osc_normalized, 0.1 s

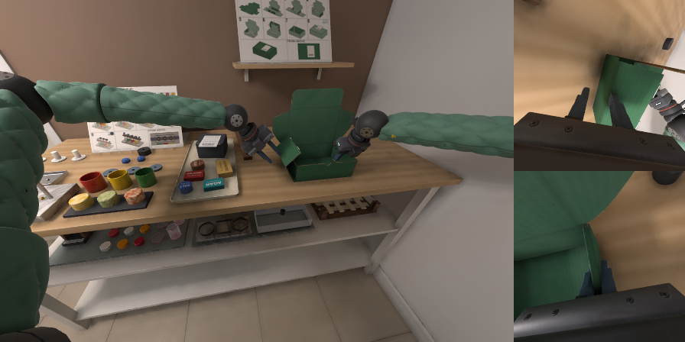R 839 -197 871, 47 17 -87, 34 -94 1, 8. L 728 72 909, 23 -62 -75, 26 -70 67, 36. Base. Camera 148 18 1238, 81 17 -57, 20 -98 0

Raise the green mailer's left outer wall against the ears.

[0.000, 0.000, 0.000, 0.000, 0.000, 0.000, 0.92, 0.021, -0.057, 0.025, -0.003, -0.006, 0.000, 0.34, 0.000, 0.000, 0.000]
